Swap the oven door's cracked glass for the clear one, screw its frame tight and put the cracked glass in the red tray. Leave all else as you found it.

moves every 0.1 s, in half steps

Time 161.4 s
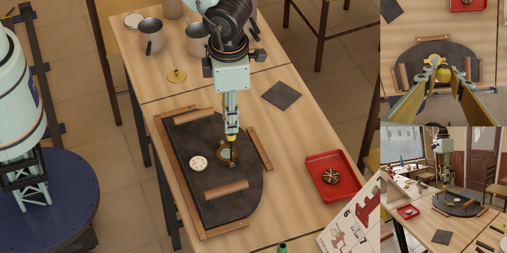C550 R501801504500600500515500401031e417644544

R502498501500418500500
R501500498500418500500
R500500500500418500500
R500500500500416500500
R502500501500418500500
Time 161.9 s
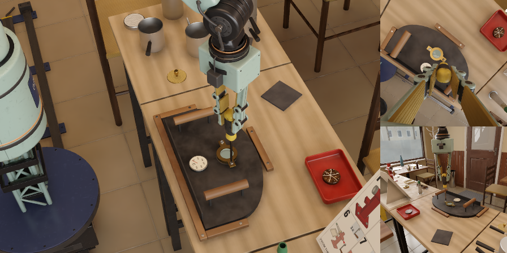C550 R502801504500600500579500438031e417644544

R500500500500418500500
R499502502500418500500
R499502502500416500500
R500500500500416500500
R500500500500416500500
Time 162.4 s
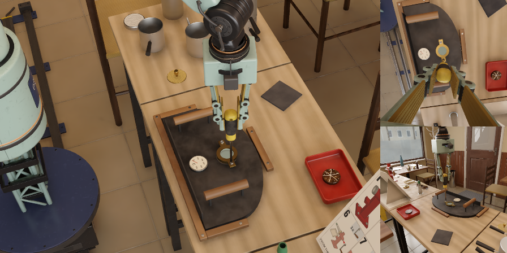C550 R502801504500600500600500501031e417645544

R500500500501420498500
R500502500501444498500
R500500500
R500500500500496500500
hold
hold
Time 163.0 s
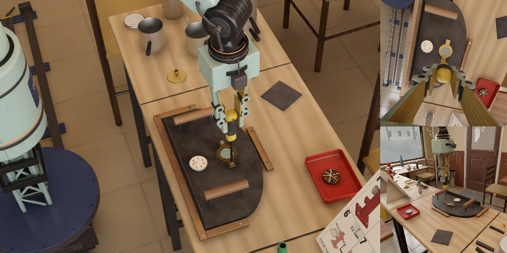C550 R502801504500600500591499540031e417644544

R500504500
R500510500499502502500
R502510501499526502500
R502504501500558500500
R500504500500578500500
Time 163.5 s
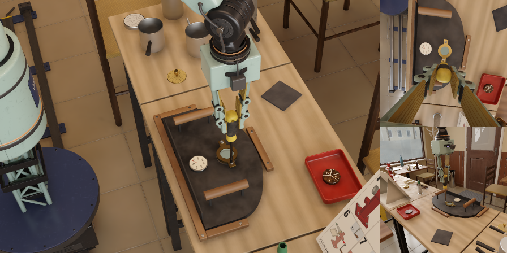C550 R502802504499600500598501522031e418645544

R498504499501584498500
R498504499501586498500
R498504499500586500500
R500504500500586500500
R500504500500586500500
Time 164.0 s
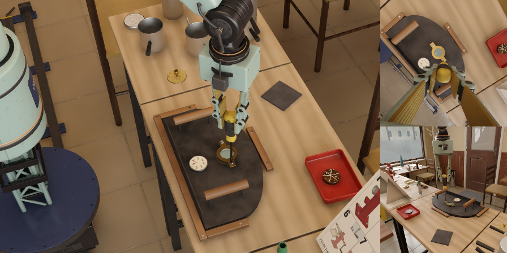C550 R502802504500600500589500455031e418645544

R498504499500586500500
R500504500500586500500
R501504498500586500500
R500504500500586500500
R498504499500586500500
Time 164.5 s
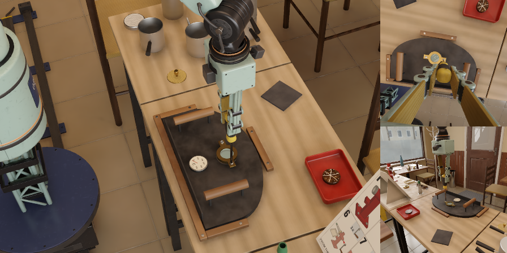C550 R502802504500600500525500403031e418645544

R498504499500586500500
R497504501498586499500
R500504500498586499500
R500504500500586500500
R500504500500586500500
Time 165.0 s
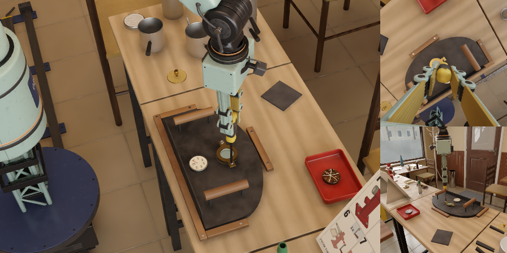C550 R501802504500600500450500413031e417645544

R498504499500586500500
R499504502500586500500
R500504500500588500500
R500504500500586500500
R500504500500586500500
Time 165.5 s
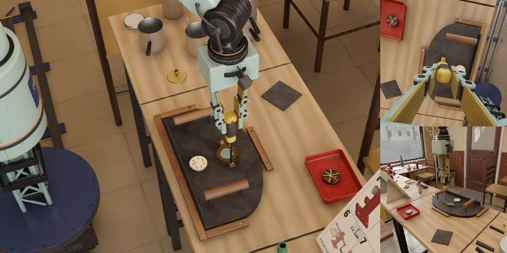C550 R501802504500600500404500473031e417645544

R500504500500586500500
R499504502500586500500
R499504502500586500500
R500504500500586500500
R502504501502586501500
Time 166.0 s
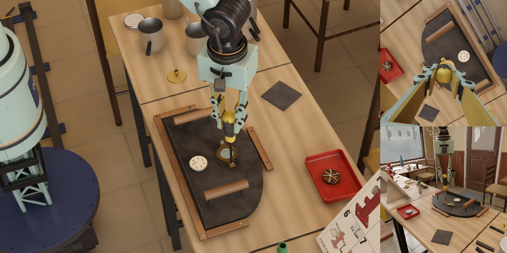C550 R501802504501600500409501541031e417645544

R502504501502586501500
R500504500500586500500
R500504500500586500500
R500500500500568500500
R500490500
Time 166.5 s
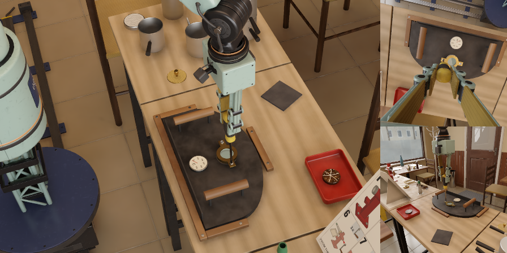C550 R501802504500600500467500594031e417645544

R500486500500492500500
R500488500500452500500
R500498500500426500500
R500500500500418500500
R498500499500418500500
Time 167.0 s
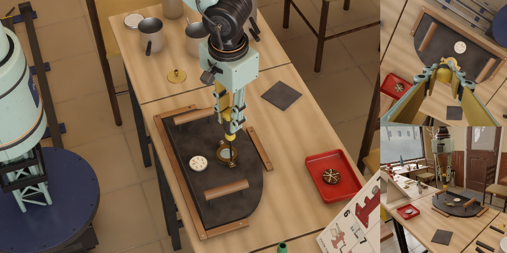C550 R501801504500600500431500572031e416644545

R498500499500418500500
R498500499500418500500
R500498500500418500500
R500500500500418500500
R501500498499418502500
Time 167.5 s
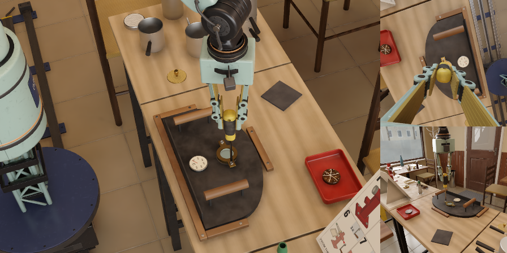C550 R501801504500600500400500506031e416644544

R501500498500418500500
R500500500500416500500
R498500499500416500500
R500498500500418500500
R501498498500418500500
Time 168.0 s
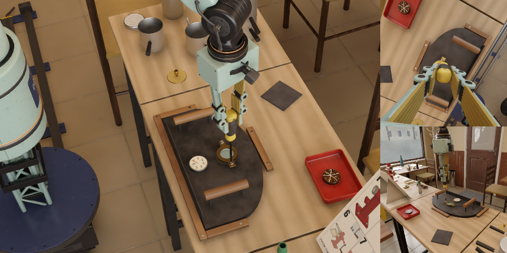C550 R501801504500600500424500435031e416644544

R501500498500418500500
R501500498500416500500
R500500500500418500500
R502500501500418500500
R502500501500416500500
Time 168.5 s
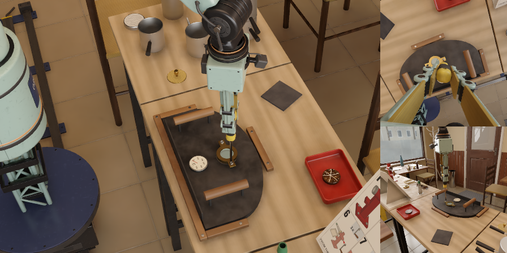C550 R501801504500600500489500401031e417644544

R502500501500416500500
R500500500500418500500
R500500500498418499500
R500500500500418500500
R500498500500418500500
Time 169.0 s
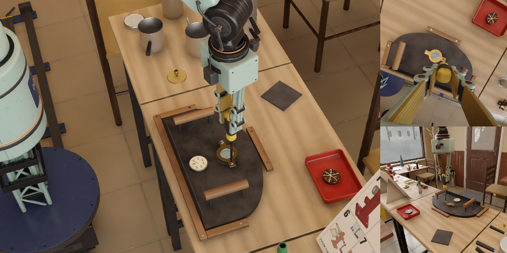C550 R501801504500600500560500420031e417644544

R503500499500418500500
R502502501500418500500
R500502500500418500500
R500502500500416500500
R499500502500418500500
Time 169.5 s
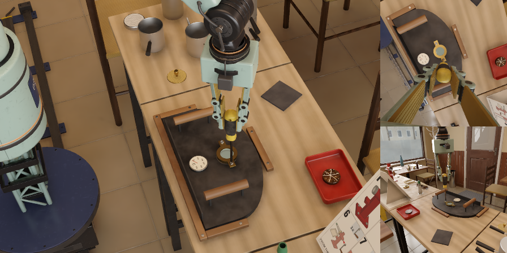C550 R502801504500600500599500484031e417645544

R501500503500418500500
R499500502500418500500
R500500500500438500500
R500500500500470500500
hold
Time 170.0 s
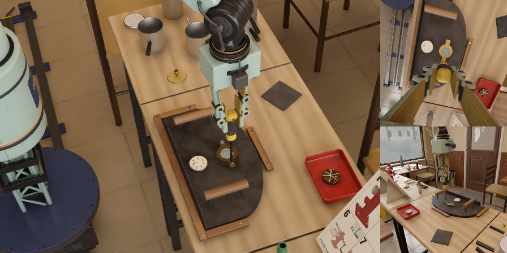C550 R502801504500600500591500541031e417645544

hold
R500500500
R500506500
R498512499500506500500
R499512497500534500500
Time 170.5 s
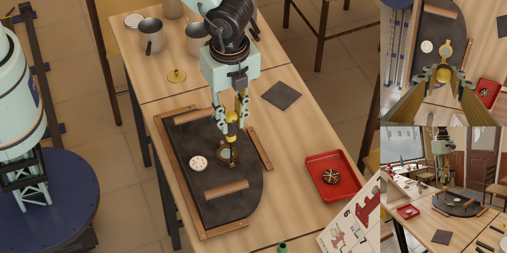C550 R502802504500600500592500539031e418645544

R500504500501564498500
R500504500500580500500
R500504500500584500500
R500504500500586500500
R500504500501586498500
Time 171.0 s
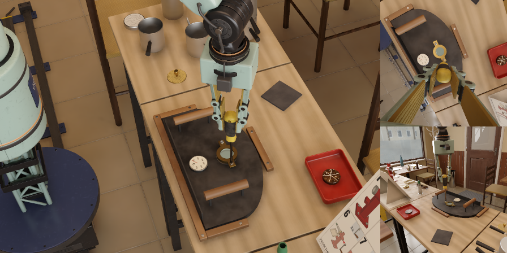C550 R502802504500600500594500466031e418645544

R500504500500586500500
R500504500500586500500
R500504500500586500500
R500504500501584498500
R500504500501584498500
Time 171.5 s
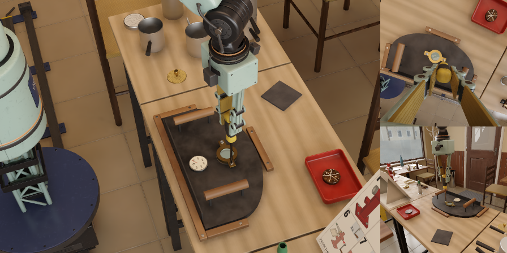C550 R501802504500600500544500410031e418645544

R500504500500586500500
R500504500500586500500
R500504500500586500500
R500504500501586498500
R500504500500586500500
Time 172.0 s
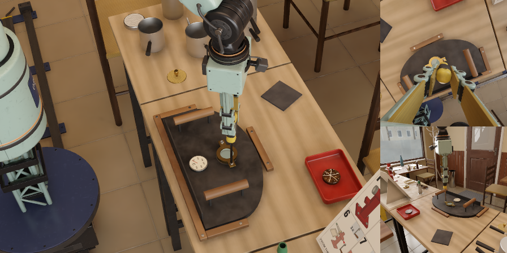C550 R501802504500600500468500405031e418645544

R500504500500586500500
R500504500500586500500
R500506500500586500500
R499506502498586499500
R499506502498586499500
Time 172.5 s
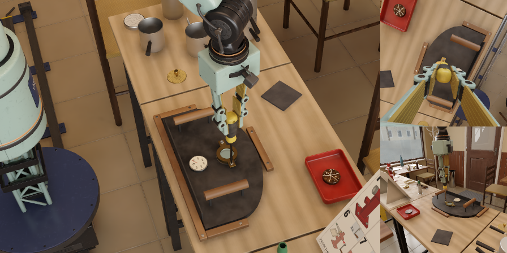C550 R501802504500600500411500455031e418645544

R500506500500586500500
R500506500500586500500
R500506500500586500500
R499506502500584500500
R500506500500586500500
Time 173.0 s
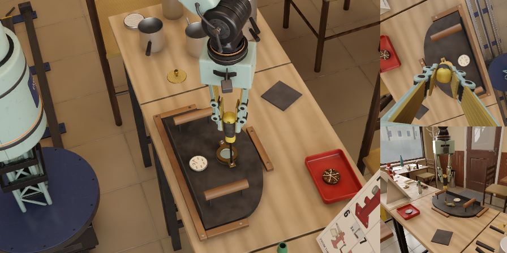C550 R501803504500600500402500522031e417645544

R502506501502586501500
R500506500500586500500
R499506502500586500500
R500506500500586500500
R502504501500584500500
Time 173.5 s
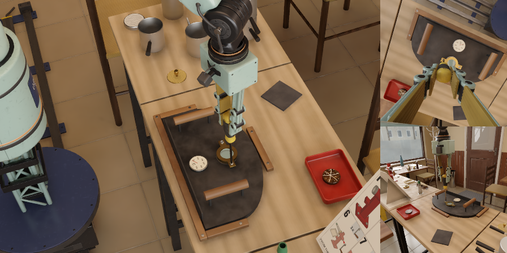C550 R501803504500600500452500588031e417645544

R500498500500560500500
R500490500
R500486500500482500500
R500490500500444500500
R500500500500424500500
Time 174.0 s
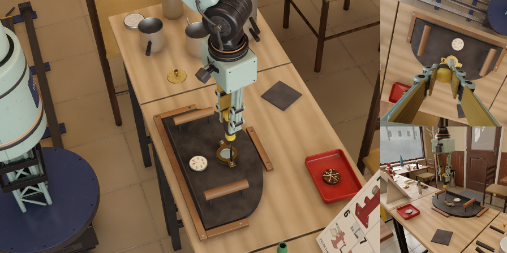C550 R501801504500600500446500584031e417644544

R500500500500418500500
R500500500500418500500
R500500500500418500500
R500500500500418500500
R500498500500418500500
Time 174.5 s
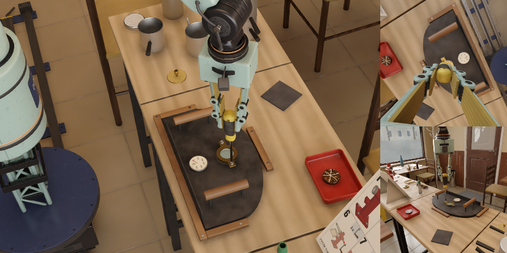C550 R501801504500600500403500525031e417644544

R500498500500418500500
R498500499500418500500
R499500497500418500500
R501500498500418500500
R500500500500418500500
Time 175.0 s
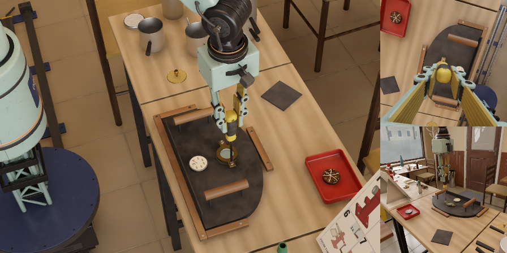C550 R501801504500600500412500452031e416644544

R500500500499416502500
R500500500500416500500
R502500501500418500500
R500500500500418500500
R500498500500418500500
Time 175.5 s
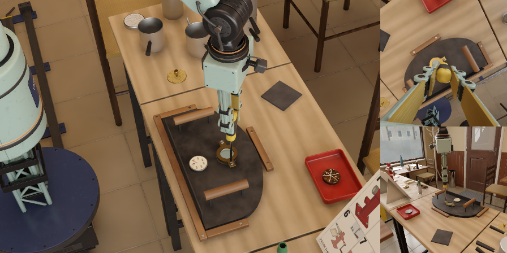C550 R501801504500600500469500405031e417644544

R501500498500418500500
R501500498500416500500
R500500500500418500500
R500498500500418500500
R502500501500418500500
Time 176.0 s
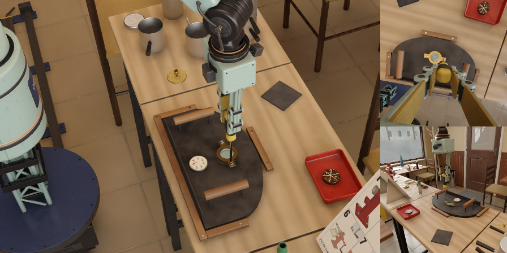C550 R501801504500600500543500410031e417645544

R502500501500416500500
R500500500500418500500
R500500500500416500500
R500502500501418498500
R500502500500418500500
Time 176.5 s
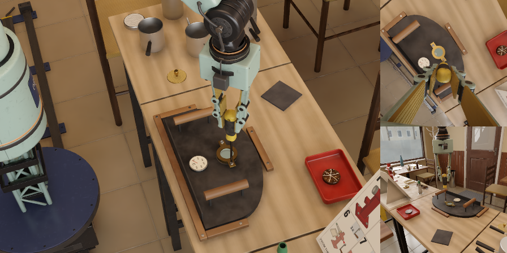C550 R502801504500600500593500464031e417645544

R500500500500418500500
R501500503500416500500
R499502502500416500500
R500500500500418500500
R500500500500444500500
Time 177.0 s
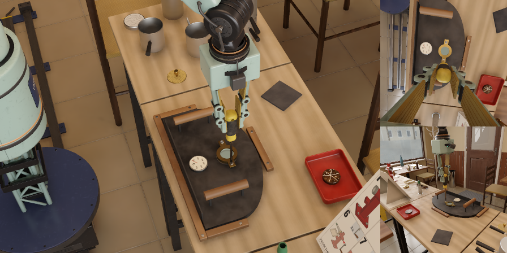C550 R502801504500600500595500531031e417645544

hold
hold
R500500500501500498500
hold
hold
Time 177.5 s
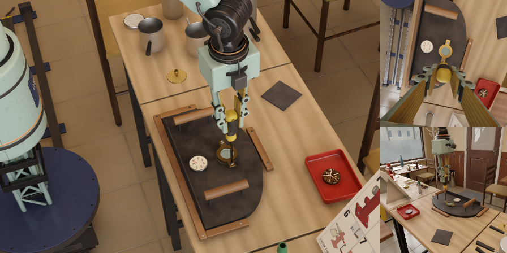C550 R502802504500600500591499541031e417645544

R500504500
R500510500499504502500
R500510500499534502500
R500504500500566500500
R498504499500580500500
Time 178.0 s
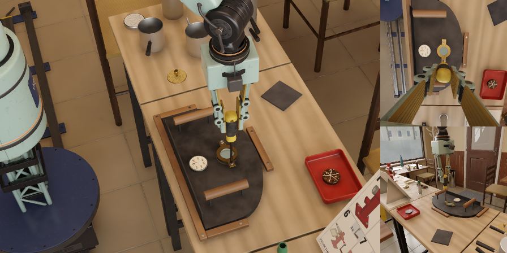C550 R502803504500600500598500518031e418645544

R500504500500582500500
R500504500500584500500
R500504500500586500500
R500504500500584500500
R501504498500584500500
